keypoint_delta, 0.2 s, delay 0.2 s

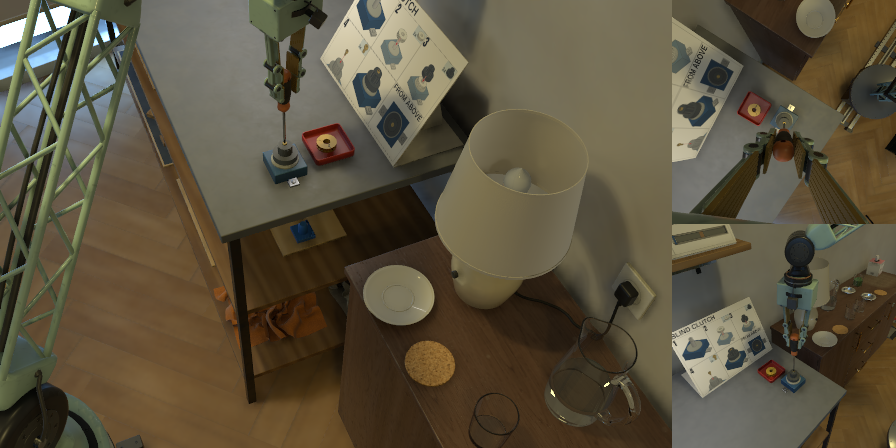R -65 1014 1169, -3 100 3, -68 0 -73, 32. Camera 1266, 3 78 62, 100 -4 0

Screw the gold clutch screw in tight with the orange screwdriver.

R495503497489500469520500538
